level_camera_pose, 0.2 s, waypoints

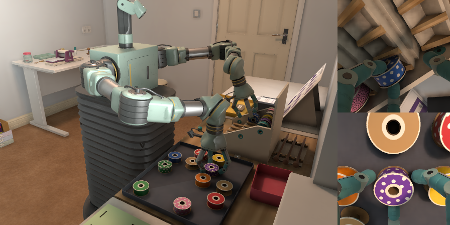R 161 567 828, 0 100 0, 88 0 47, 56, tips 0 -37 147, 31 18 146, -31 18 146. L 376 478 1123, 40 91 -8, -74 37 57, 46, tips 0 53 147, 19 -9 148, -17 -10 148. Base. Camera 594, 0 39 92, 100 -1 0
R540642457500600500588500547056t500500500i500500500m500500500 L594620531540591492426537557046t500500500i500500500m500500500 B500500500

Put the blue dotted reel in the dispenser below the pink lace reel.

R540642457500600500588500547057 L594620531540591492426537557051i504498500m497498499
